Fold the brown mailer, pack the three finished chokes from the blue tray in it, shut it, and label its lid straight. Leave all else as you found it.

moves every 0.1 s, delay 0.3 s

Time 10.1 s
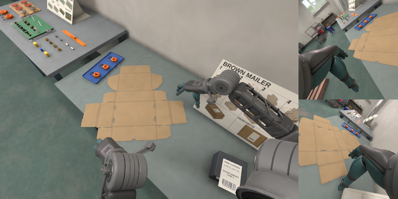C555 R547648351500600499425500566096t515488623i521606624m504606625r487607622e627615273 L470633282501600500575499434096t515512623i521394624m504394625r487393622e461639198 E451556

hold
R500498500 L500498500
R500493500e500493500 L500493500e500493500
R500485500e500485500 L500485500e500485499
R500478501e500479500 L500478500e500479500
R500474501e500478501 L500474500e500477503
R500474500e500478501 L500474500e500477503
R500477500e500478500 L500478501e500478501
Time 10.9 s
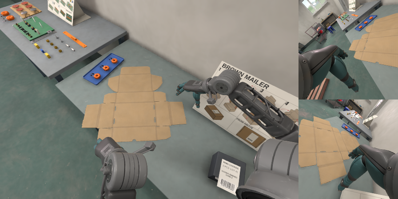C555 R547647351500600499425500566096t515488623i521606624m504606625r487607622e627615273 L470632282501600500575499434096t515512623i521394624m504394625r487393622e461639198 E451556

R500479499e500478500 L500479500e500478500
R500479499e500478500 L500479500e500478500
R500478500e500478500 L500478500e500478500
R500478500e500478500 L500478500e500478500
R500479500e500478500 L500478500e500478500
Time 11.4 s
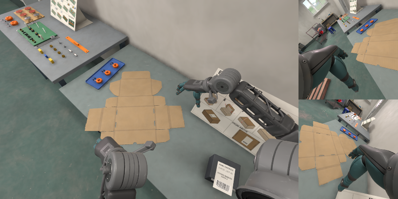C555 R547646351500600499425500566096t515488623i521606624m504606625r487607622e627615273 L471631282501600500575499434096t515512623i521394624m504394625r487393622e461639199 E451556

R500479500e500478500 L500479500e500479500
R500480500e500479500 L500480500e500479499
R500484500e500480499 L500484500e500480496
R500491500e499486498 L500491500e500486496
Re500494499
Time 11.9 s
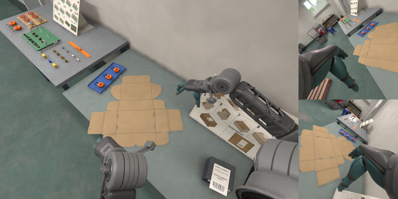C555 R547646351500600499425500566096t515488623i521606624m504606625r487607622e627616273 L471631282501600500575499434096t515512623i521394624m504394625r487393622e461640199 E451556

hold
hold
hold
hold
R500500500 L500500500
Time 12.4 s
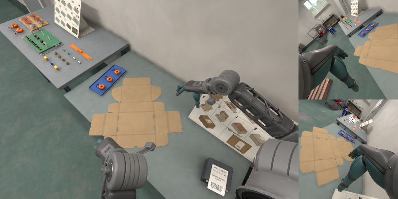C555 R547648351500600499425500566096t515488623i521606624m504606625r487607622e627615272 L471633282501600500575499434096t515512623i521394624m504394625r487393622e461639198 E451556

Re499496499 Le500496496
Re499491497 Le501492493
Re499488497 Le501490491
Re499489497 Le500491492
R500500500e499492498 Le500492494
hold
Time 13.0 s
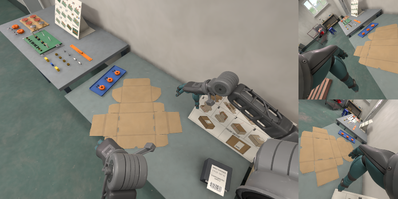C555 R547652351500600499425501566096t515488623i521606624m504606625r487607622e627616272 L471636282501600500575499434096t515512623i521394624m504394625r487393622e461640196 E451556

hold
L500499500
hold
hold
R477505488502497499500t500504501i500496501m500495500r500495500 L506507490499505502500t500496501i500504501m500505500r500505500
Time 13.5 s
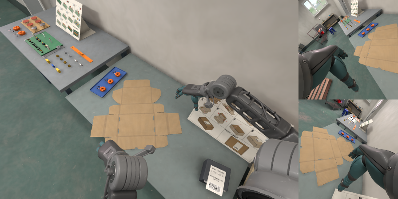C555 R547654351500600499425500566096t515488623i521606624m504606625r487607622e627616271 L471639282501600500575499434096t515512623i521394624m504394625r487393622e461641194 E451556

R454510475504494497500 L513515480498510504500
R442513468505492497500i500493501m500495500r500495500 L515520474497512505500i500507501m500505500r500505500
R443512469505492497500t500507500i500494500m500495500r500495500 L516519476497512505500t500493500i500506500m500505500r500505500
R444512470504492497500t500506500i500495500m500495500r500495500 L517519477497512505500t500494500i500505500m500505500r500505500
R443512470504492497500t500506500i500496500m500495500r500495500 L516519476497511505500t500495500i500504500m500505500r500505500
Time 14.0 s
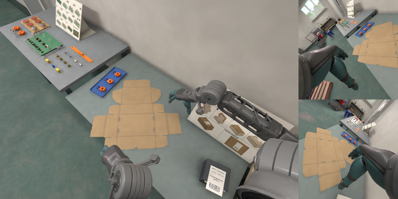C555 R532658343503600504421500561094t515492624i521601625m504601625r488602622e623619276 L475644275496600497567501426094t515508624i521399625m504399625r488398622e460643187 E451556

R443513469505492498500t500505500i500495500m500495500r500495500e463524517 L515519476497511505500t500495500i500505500m500505500r500505500
R444513469505492498500t500506500i500495500m500495500r500495500e458527511 L515518477497512505500t500494500i500505500m500505500r500505500
R444514469504492497500t500506500i500496500m500495500r500495500e453528507 L516519476496512504500t500494500i500504500m500505500r500505500
R444513470504492497500t500506500i500495500m500495500r500495500 L516519476496512504500t500494500i500505500m500505500r500505500
R444513469504492497500t500506500i500495500m500495500r500495500 L516519476497512505500t500495500i500505500m500505500r500505500e490497481
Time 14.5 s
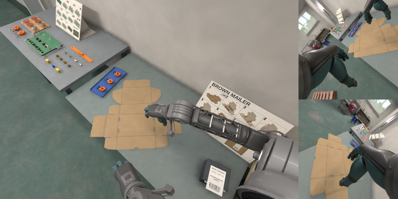C555 R502664327507599513413500549076t515501624i521592625m504594625r488594622e606631286 L483654263485599495549503413076t515499624i521408625m504406625r488406622e456644174 E451556

R444513469504492497500t500505500i500495500m500495500r500495500 L516519476497512505500t500495500i500505500m500505500r500505500e490497482
R444513469505492497500t500505500i500495500m500495500r500495500 L516519476497512504500t500495500i500505500m500505500r500505500e492497482
R444513469505492498500t500505500i500495500m500495500r500495500 L516519476497511504500t500495500i500505500m500505500r500505500e493497483
R444513469504491498500t500505500i500495500m500495500r500495500 L516519475497511505500t500495500i500505500m500505500r500505500
R444513470504491497500t500504500i500495500m500495500r500495500 L516519476497512505500t500496500i500505500m500505500r500505500
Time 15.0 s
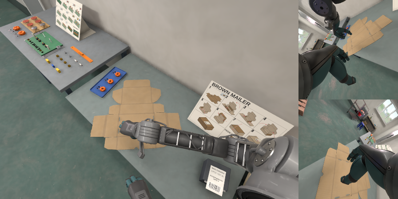C555 R473671311511597523407502536061t515509624i521584625m504586625r488586622e578642286 L491664250475597493529501404061t515491624i521415625m504414625r488414622e451643164 E451556

R444512470504492497500t500504500i500495500m500495500r500495500e447501495 L516519476497512504500t500496500i500505500m500505500r500505500
R444512468504492498500t500504500i500495500m500495500r500495500e447491509 L516519476497512504500t500496500i500505500m500505500r500505500
R445513469505492498500i500495500m500495500r500495500e446486511 L516519475497512505500t500496500i500505500m500505500r500505500
R445513472505492497500t500504500i500495500m500495500r500495500e445486498 L516519476497512505500t500496500i500505500m500505500r500505500
R444514470504492497500t500504500i500495500m500495500r500495500e445487485 L515520475496511505500t500496500i500505500m500505500r500505500
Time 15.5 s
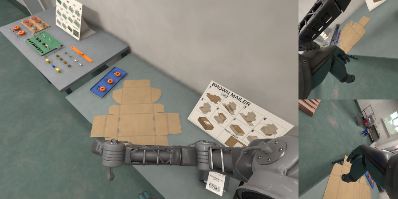C555 R440679294512593534402505520045t515517624i521576625m504577625r488577622e550644284 L500675235464593495506497400045t515484624i521424625m504423625r488422622e449642156 E451556

R444513467503492498500t500504500i500495500m500495500r500495500e444480485 L515519475496511504500t500496500i500505500m500505500r500505500
R445513468504492498500t500504500i500495500m500495500r500495500e441469492 L516519476497512504500t500496500i500505500m500505500r500505500
R448512472504492498500t500504500i500495500m500495500r500495500e441461494 L515518478498511504500t500496500i500505500m500505500r500505500
R467507483t500504500i500495500m500495500r500495500e462473495 L509512485498507503500t500496500i500505500m500505500r500505500
Rt500504500i500495500m500495500r500495500 Lt500496500i500505500m500505500r500505500
